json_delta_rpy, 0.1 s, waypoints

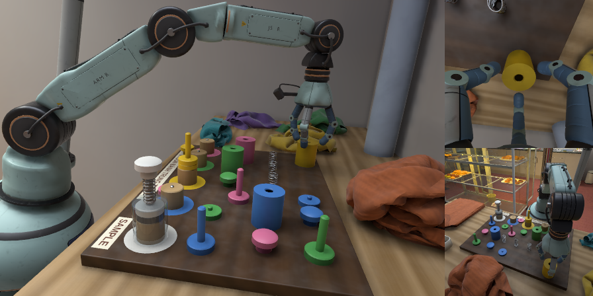R 613 53 89, 0 0 -100, 50 87 0, 61, tips 0 -38 146, 33 19 147, -33 19 147. Base. Camera 368 -687 297, 3 95 -31, 100 -2 4

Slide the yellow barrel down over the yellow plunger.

{"arm": {"position": {"x": 0.2, "y": 0.0, "z": -5.9}, "rotation": {"roll": 0.0, "pitch": -0.1, "yaw": 0.0}, "grip": 0.37, "thumb": {"thumb_x": 0.0, "thumb_y": 3.9, "thumb_z": 0.0}, "index": {"index_x": -4.0, "index_y": -2.0, "index_z": 0.0}, "middle": {"middle_x": 4.9, "middle_y": -3.0, "middle_z": 0.0}}, "base": {"forward": -0.3, "left": 0.2, "turn_left": 0.0}}
